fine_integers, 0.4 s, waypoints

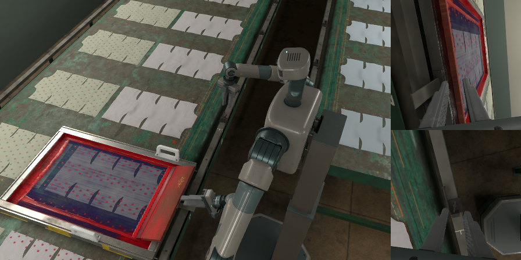R 482 -443 130, -1 0 -100, -97 26 1, 30. L 403 258 76, 92 11 -38, 38 4 92, 28. Base. Camera -101 1224 1630, 31 -65 -70, -90 -44 2
48204,-44257,12972,19131,-24879,-65,3034,40349,25782,7650,14195,15944,10731,2799,0,0,0

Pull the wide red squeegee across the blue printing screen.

48223,-44240,13066,19133,-24880,-64,3034,44125,26285,6394,14202,15960,10706,2799,-8,4,2
